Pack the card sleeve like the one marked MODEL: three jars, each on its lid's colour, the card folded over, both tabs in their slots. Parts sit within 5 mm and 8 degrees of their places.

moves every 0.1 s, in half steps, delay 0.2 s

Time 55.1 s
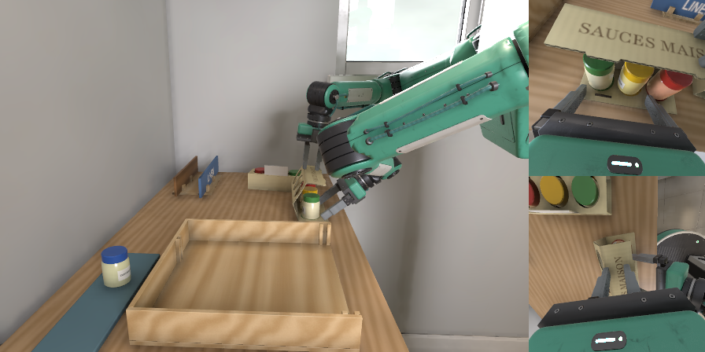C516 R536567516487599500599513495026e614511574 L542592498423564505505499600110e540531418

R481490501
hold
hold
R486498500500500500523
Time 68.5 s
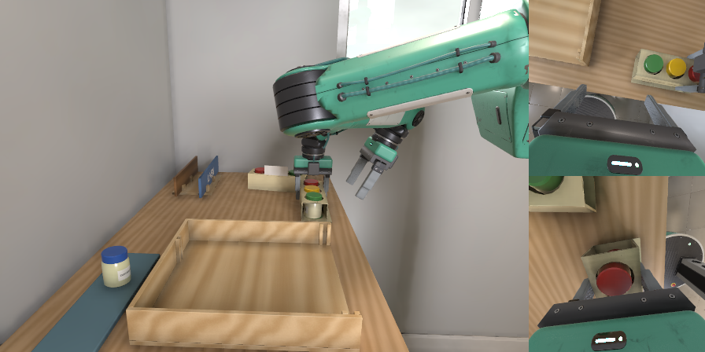C516 R537591515500600500600500494071e609515571 L557568468454589502505500600110e519509399

R502500499503500501500
hold
hold
R502492499501500502507
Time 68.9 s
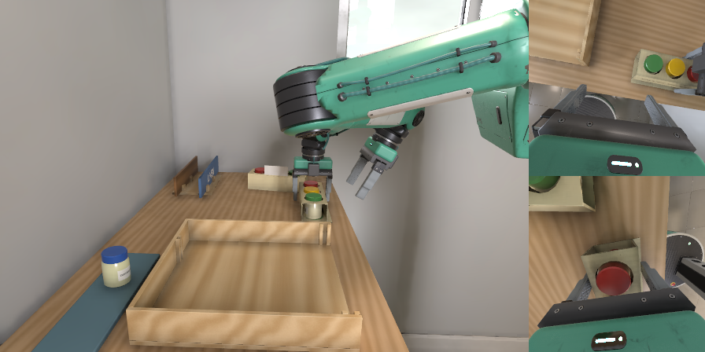C516 R537591515500600500600500494087e609516571 L558568468454589502505500600110e519509399

R502466499
R501436497500500500510
R499410496
R502398496500500500507
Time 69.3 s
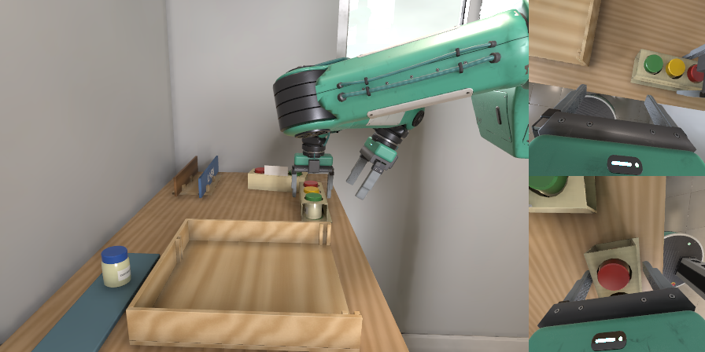C516 R537587516499600500600501494103e610515571 L557568468454589502505500600110e519509399

R502404499e495460511
R501426497
R501458497
hold
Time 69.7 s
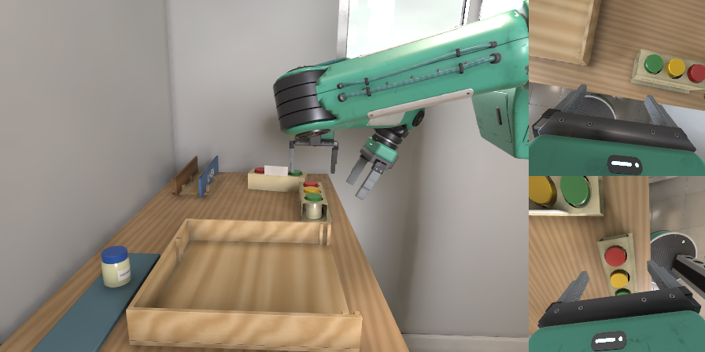C516 R537567515499600500600501494110e610507574 L558568468454589502505500600110e519509399

hold
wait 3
R501500497
hold
R502500496
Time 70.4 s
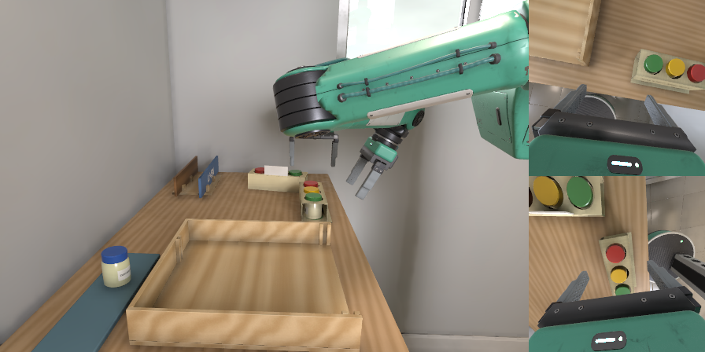C516 R537564515499600500600501494110e609505574 L557568468454589502505500600110e519509399

hold
hold
R498514479502500499482
R496530462502500499460
